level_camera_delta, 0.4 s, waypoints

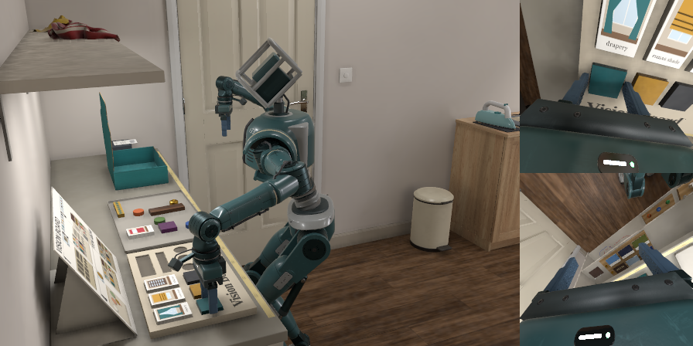R -159 563 2223, 0 100 0, -8 0 -100, 110. L -141 730 1122, 0 100 0, -36 0 93, 62. Base. Camera 767, -1 33 95, 100 2 0

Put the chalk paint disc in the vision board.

L498474515500501499488
